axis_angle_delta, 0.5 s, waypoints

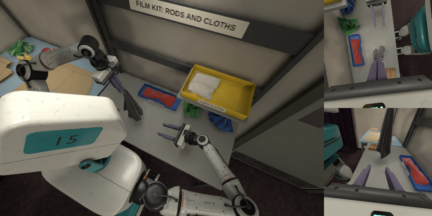R 367 -117 136, 4 91 -42, 100 -4 -1, 55. L 391 124 370, 7 -21 -98, -100 1 -7, 2. Base. Camera 77 -259 973, 44 22 -87, 43 -90 -1

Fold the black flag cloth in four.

right rotation: -0.96 0.12 0.26 0.1
left position: 0.0 0.0 0.0; rotation: 0.02 -0.04 -1.00 0.1; gripper: 0.0
base: 0.0 0.0 0.0
